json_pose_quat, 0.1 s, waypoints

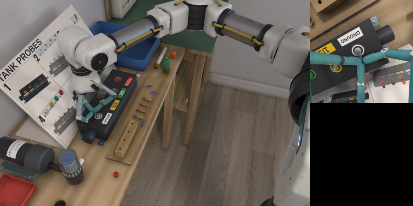R 636 -35 46, 0 0 -100, 77 64 0, 3, tips 0 -6 166, 9 5 167, -6 2 167. Base. Camera 204 397 741, 29 -61 -73, -90 -44 1
{"arm": {"position": [0.636, -0.035, 0.046], "rotation": [0.001, 0.422, 0.907, 0.000], "gripper": 0.003, "thumb": [0.000, -0.006, 0.166], "index": [0.009, 0.005, 0.167], "middle": [-0.006, 0.002, 0.167]}, "base": [0.000, 0.000, 0.000]}

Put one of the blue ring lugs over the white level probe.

{"arm": {"position": [0.635, -0.035, 0.043], "rotation": [-0.001, 0.417, 0.909, -0.003], "gripper": 0.000, "thumb": [0.000, -0.004, 0.165], "index": [0.004, 0.002, 0.165], "middle": [-0.001, 0.001, 0.164]}, "base": [0.000, 0.001, 0.000]}
